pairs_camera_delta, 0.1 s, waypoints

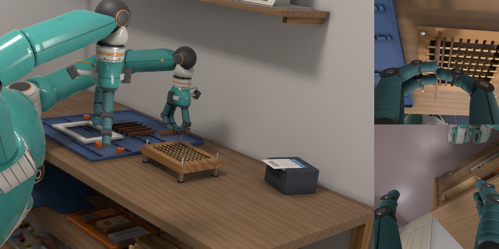R -173 9 1294, -11 96 26, -20 -28 94, 126, tips 0 -75 146, 12 74 147, -12 74 147. L -38 23 1943, -13 95 28, 62 30 -72, 0, tips 0 9 129, 12 -7 130, -12 -7 130. Base. Camera 637, 11 -96 -26

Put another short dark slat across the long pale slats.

R: position x=+0 y=+0 z=+0 | L: position x=+13 y=+16 z=-29 rotation rx=+0.9 ry=-0.5 rz=+0.8 thumb thumb_x=+0 thumb_y=-19 thumb_z=-15 index index_x=+0 index_y=+15 index_z=-9 middle middle_x=+0 middle_y=+14 middle_z=-9 | base forward=+0 left=+0 turn_left=+0.0
